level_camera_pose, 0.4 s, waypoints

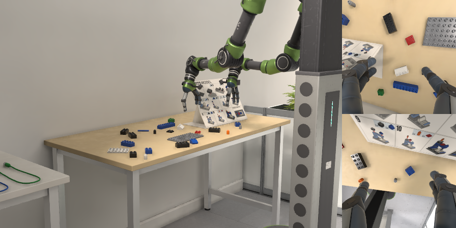R 359 377 2537, -1 100 0, 47 0 88, 126, tips 0 -75 146, 12 74 147, -12 74 147. L 117 381 2426, 14 98 15, -66 21 -72, 98, tips 0 58 145, 12 -57 147, -12 -56 147. Base. Camera 1310, 0 17 98, 100 0 0
R590594884499600500547500588126t500500500i500500500m500500500 L529595856514598515434521428098t500500500i500500500m500500500 B500500500

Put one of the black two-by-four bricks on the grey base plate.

R590594884500600500547500588126 L550606854507600501401507488098t500499500i500499499m500499499
